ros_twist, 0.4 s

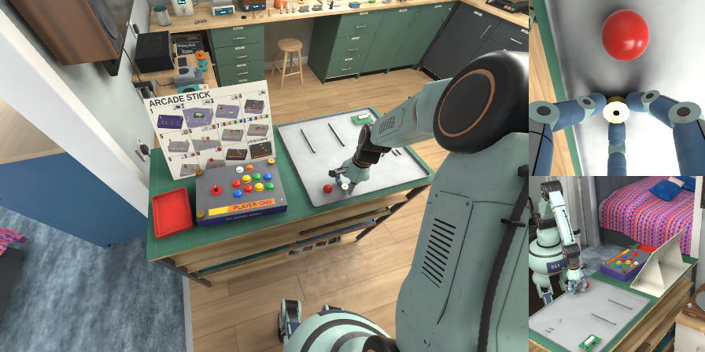R 477 -30 20, 0 0 -100, 99 -13 0, 24, tips 0 -21 146, 17 9 146, -17 10 146. Base. Camera 43 219 673, 56 7 -83, 13 -99 0

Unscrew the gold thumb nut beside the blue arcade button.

twist: {linear: {x: 0.000, y: 0.000, z: 0.000}, angular: {x: 0.00, y: 0.00, z: 0.00}}
gripper: {position: 0.033}
thumb: {thumb_x: 0.000, thumb_y: -0.004, thumb_z: 0.001}
index: {index_x: 0.007, index_y: 0.006, index_z: 0.000}
middle: {middle_x: -0.007, middle_y: 0.002, middle_z: 0.000}
cmd_vel: {linear: {x: 0.000, y: 0.000}, angular: {z: 0.000}}
